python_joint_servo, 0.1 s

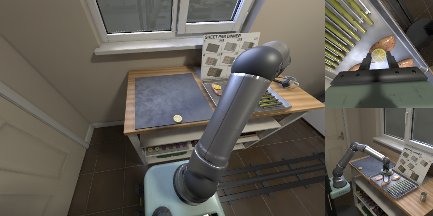R joints 30 32 -31 84 16 69 66, 391 -439 50, -1 0 -100, -77 64 1, 44. Torso joints 352. Base. Head -8 51. Camera 8 139 518, 63 -9 -77, -15 -99 0
arm.servo_j([0.529, 0.553, -0.540, 1.465, 0.287, 1.207, 1.155])
arm.gripper.move(0.044)
torso.move(0.352)
base.move(0.000, 0.000, 0.000)
head.move(-0.147, 0.885)

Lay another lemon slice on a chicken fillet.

arm.servo_j([0.530, 0.563, -0.536, 1.482, 0.293, 1.180, 1.151])
arm.gripper.move(0.042)
